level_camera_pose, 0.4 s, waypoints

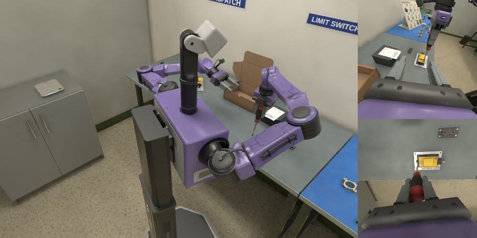R 381 733 957, -4 100 4, 75 6 -66, 29. L 276 699 1138, 70 34 -63, -67 0 -74, 58. Base. Camera 942, -1 62 78, 100 2 0
R595683489496600504575506434029 L569675535570534437433500426058 B500500500

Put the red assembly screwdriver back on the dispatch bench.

R589681505462586534564551443020 L569675534
